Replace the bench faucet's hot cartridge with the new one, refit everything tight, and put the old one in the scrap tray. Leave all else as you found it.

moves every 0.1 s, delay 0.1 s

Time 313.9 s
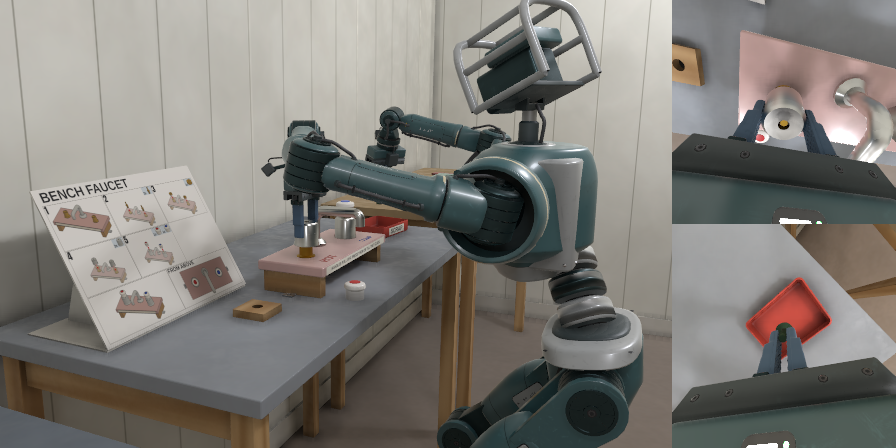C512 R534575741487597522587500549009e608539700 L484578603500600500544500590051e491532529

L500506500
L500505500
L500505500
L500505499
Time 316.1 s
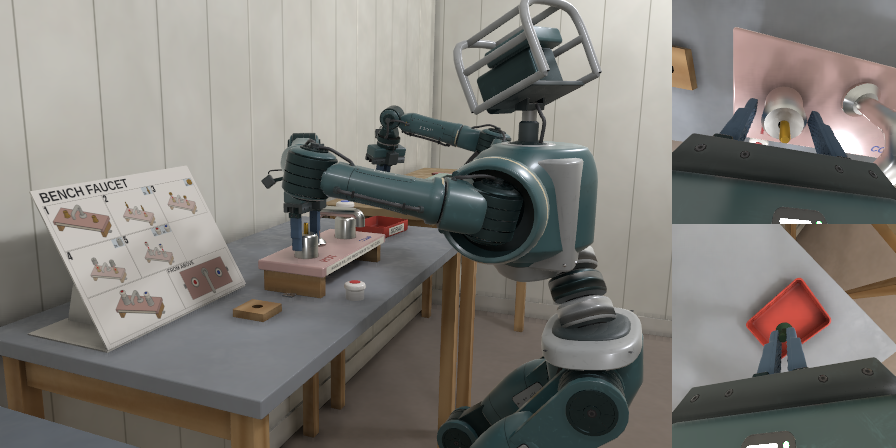C512 R534574741487597522587500549009e608538700 L484585603500600500544500590072e490535528

L500487500
L500474500
L500464500
L502460499500500500494
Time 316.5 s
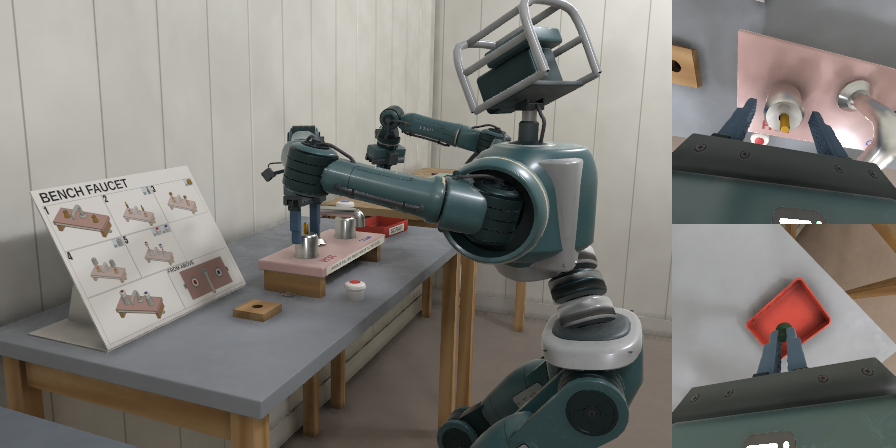C512 R534574741487597522587500549009e608538700 L484579603500600500544500590072e490533529

L507468495
L514482489
L522497481
L530509475
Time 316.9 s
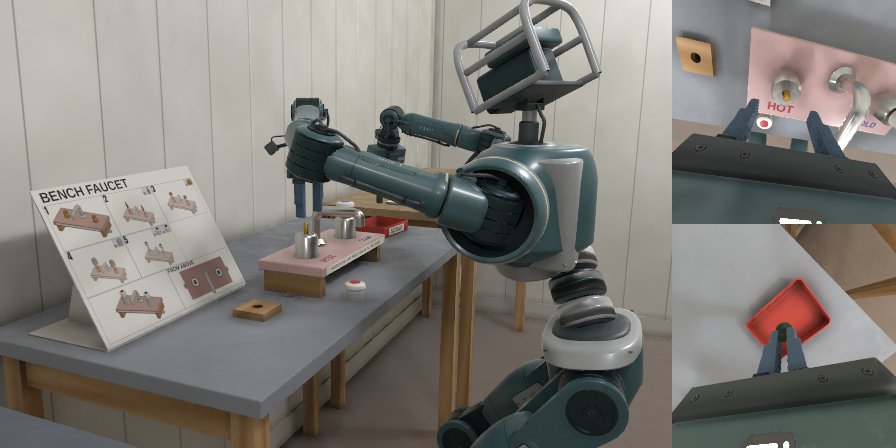C512 R534574741487597522587500549009e608538700 L487566601500600500544500590066e492526527

L534516473e498504472
L535520472e499504474
L533526474e499508477
L528533478
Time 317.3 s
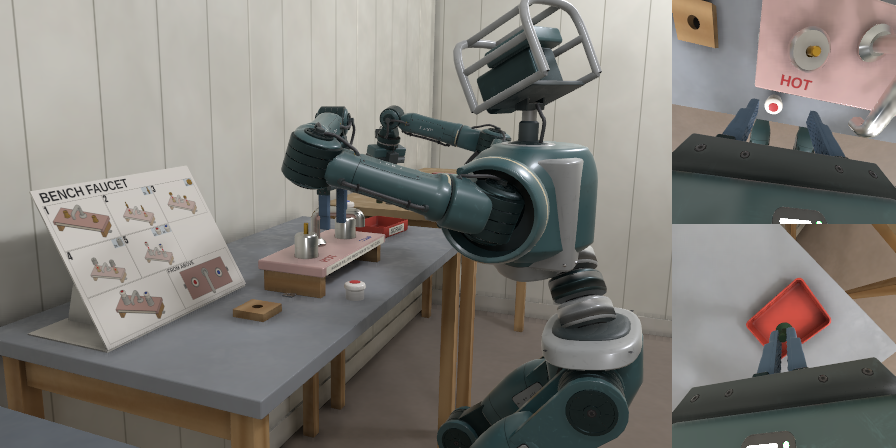C512 R534574741487597522587500549009e608538700 L501572589499600500544500590066e491528515

L519539485
L511538491
L505531496
L501520499
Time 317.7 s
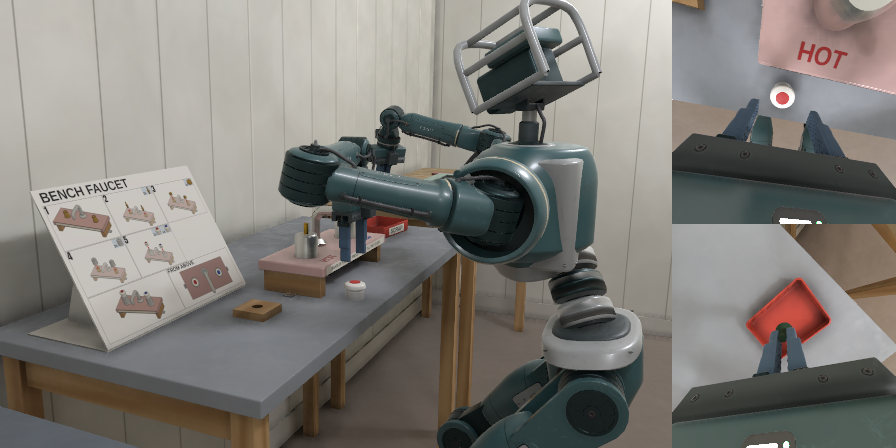C512 R534574741487597522587500549009e608538700 L510588582500600500544500590066e490535510

L500510500
hold
hold
L500508500
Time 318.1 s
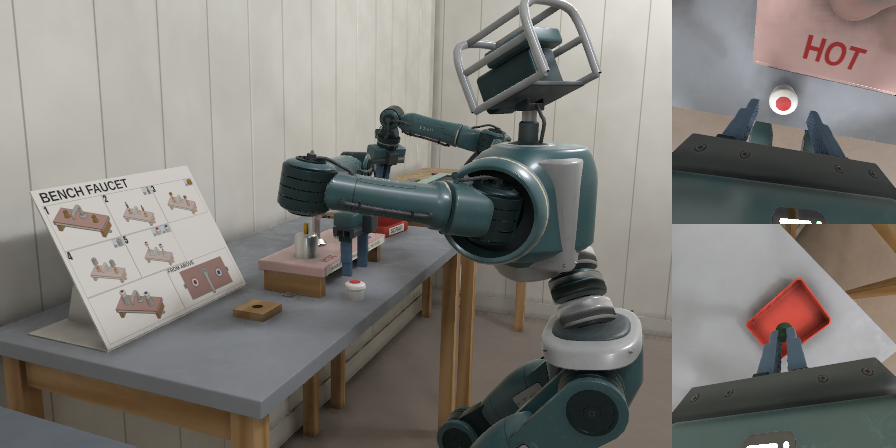C512 R534574741487597522587500549009e608538700 L510593582500600500544500590066e489538510

L500516500
L500521499
L500522499e499507500
L500519500
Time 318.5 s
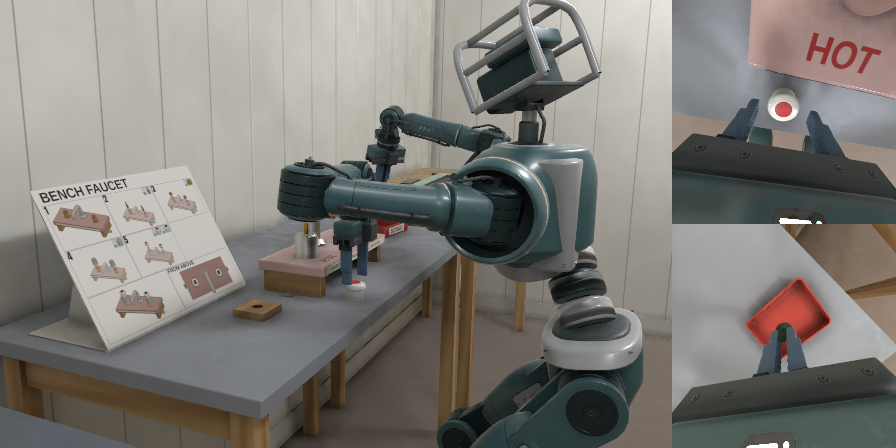C512 R534574741487597522587500549009e608538700 L510599582500600500544500590066e489541510

L500515500500500500460
L500509500500500500460
L500504500500500500460
L500501500500500500460
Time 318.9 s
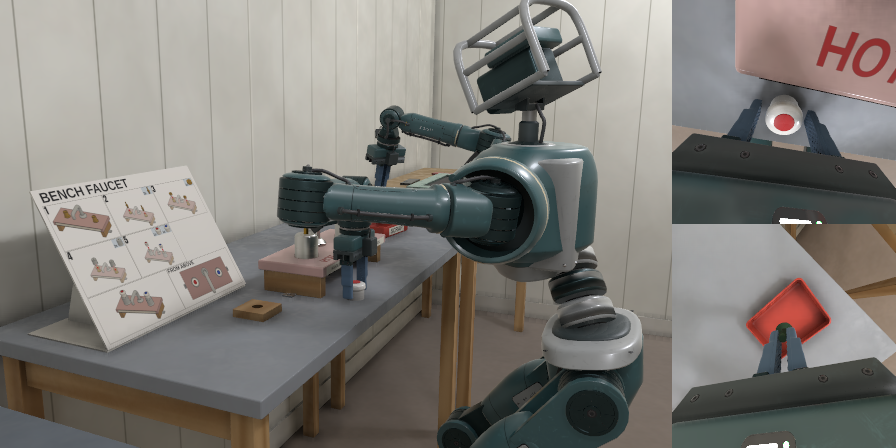C512 R534574741487597522587500549009e608538700 L510606582500600500544500590055e489543510

L500500500500500500460
L500500500500500500490
L500500500500500500490
L500500500500500500490
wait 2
L500489500
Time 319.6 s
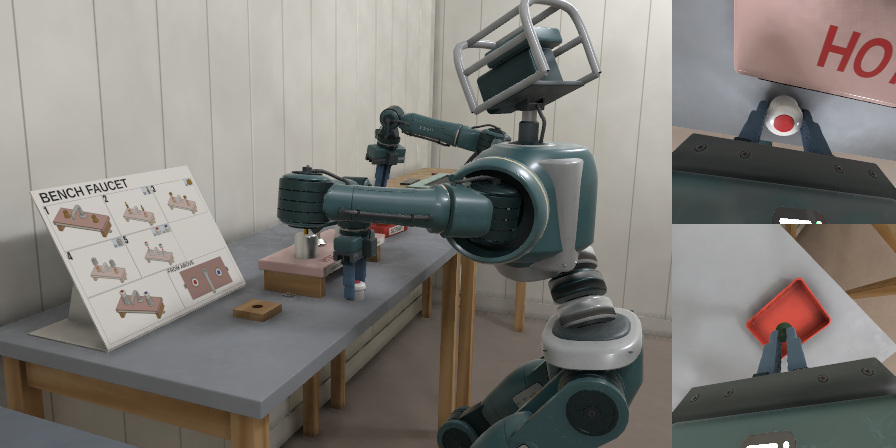C512 R534574741487597522587500549009e608538700 L510606582500600500544500590044e489543510

L500476500
L500463500
L498455501
L494451504
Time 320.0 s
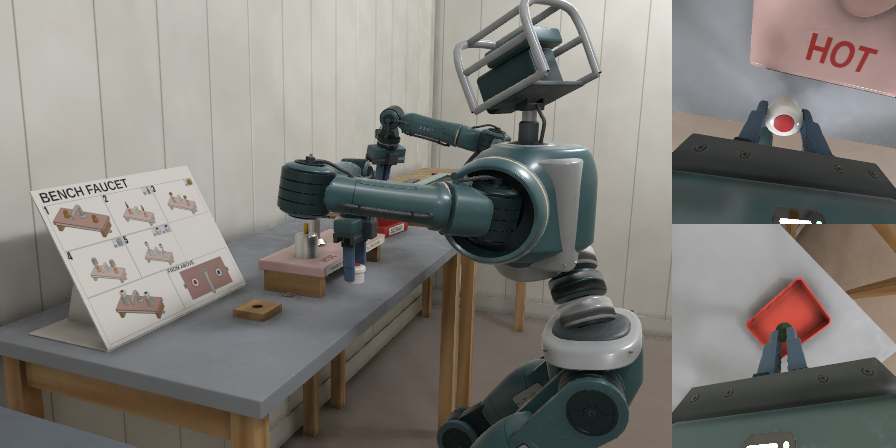C512 R534574741487597522587500549009e608538700 L510594582500600500544500590044e489539510

L490453509
L483456515e504478512
L477462519e504481516
L471468523e503486521
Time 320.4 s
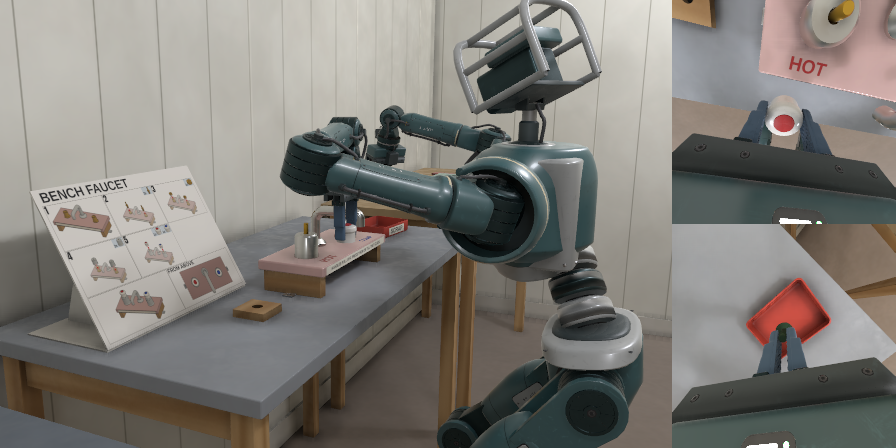C512 R534574741487597522587500549009e608538700 L505574587500600500544500590044e491530512

L467472527
L467475528
L469479526
L475488520
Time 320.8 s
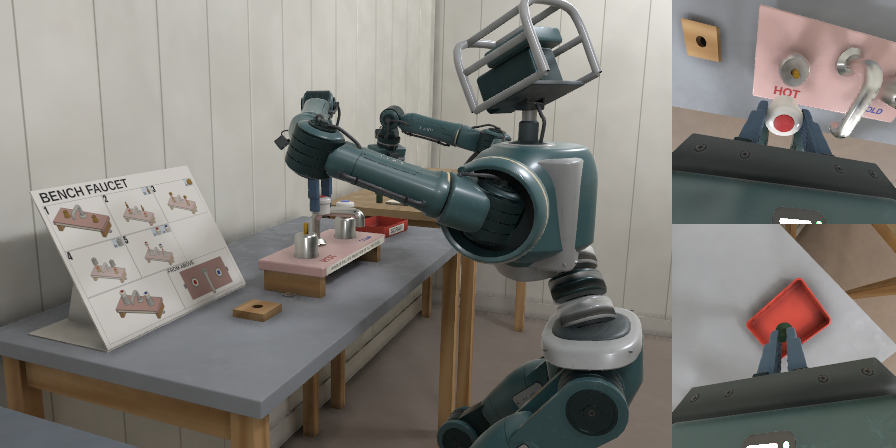C512 R534574741487597522587500549009e608538700 L491562598501600500544500590044e492524523

L481498514
L489511508
L496520503
L500520500
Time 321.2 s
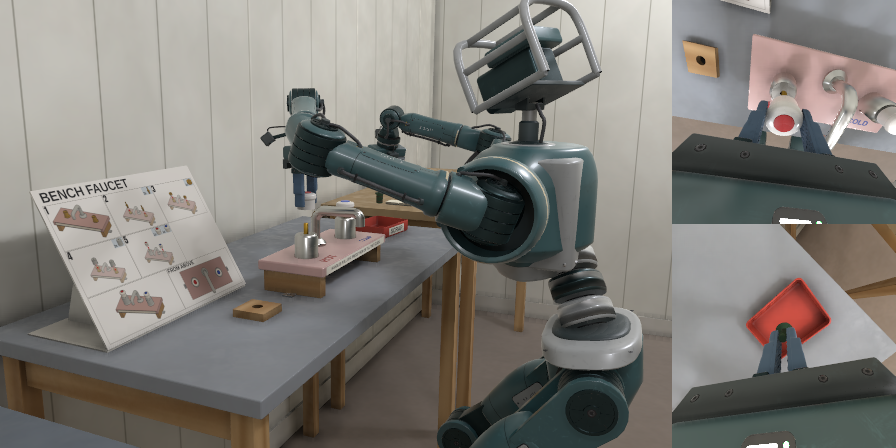C512 R534574741487597522587500549009e608538700 L484563603501600500544500590044e493525531

L500515499
L500509499
L500503500
hold
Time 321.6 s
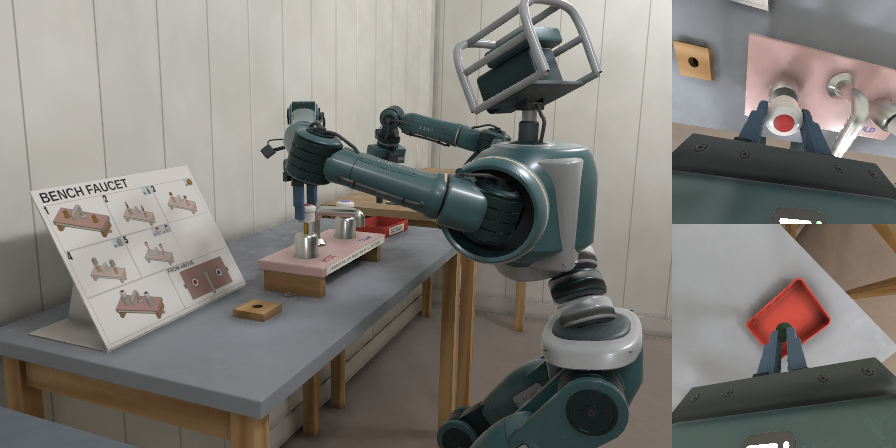C512 R534574741487597522587500549009e608538700 L484568603500600500544500590044e492528530

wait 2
L500500500
L500501500
L500503500
L500505500
L500505500
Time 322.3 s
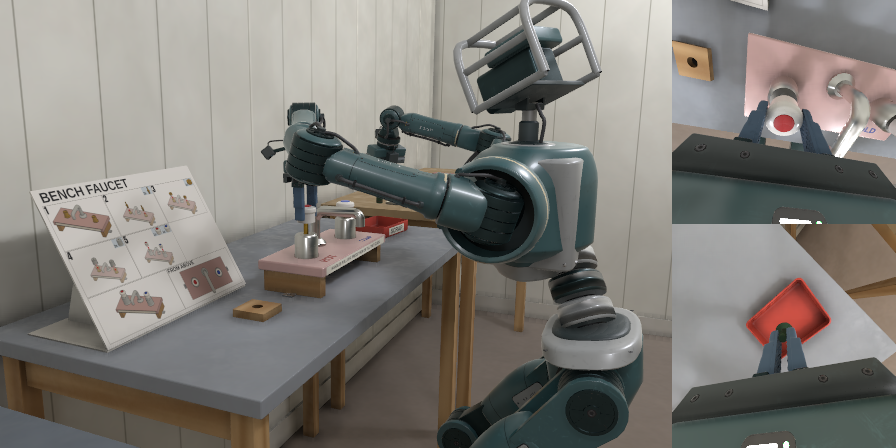C512 R534574741487597522587500549009e608538700 L484569603500600500544500590044e492528530

L500505500
L500506500
L501506500
L501505500
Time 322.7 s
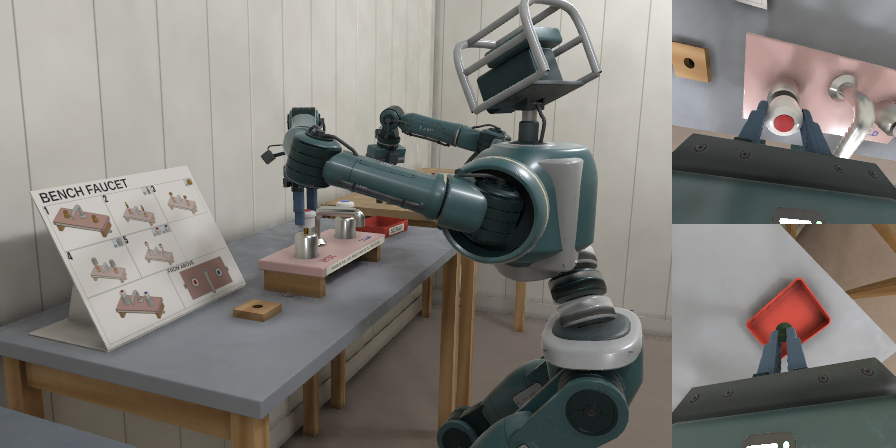C512 R534574741487597522587500549009e608538700 L484572603500600500544500590044e491529530

L500504500
L500505500
L500506500
L500505500
